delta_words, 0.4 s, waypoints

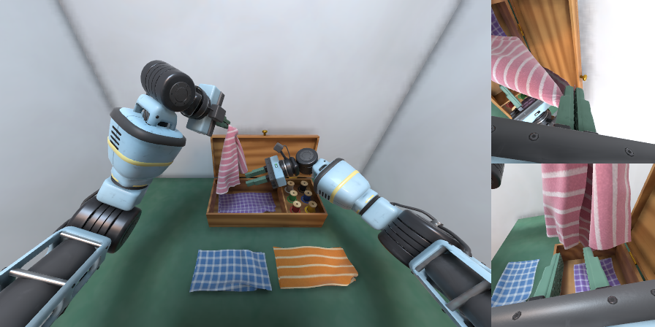R 13 410 432, -93 35 -4, -6 -5 100, 30. L -62 208 460, 37 65 67, 31 -76 57, 2. Base. Head 0 38. Camera 608, 0 62 79, 100 0 0

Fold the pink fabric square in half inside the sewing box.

R left 1 up 6 near 7 tipnear 3 ccw 2 tipleft 5 L right 3 up 7 away 6 cw 11 close 2 B500500500 E499500
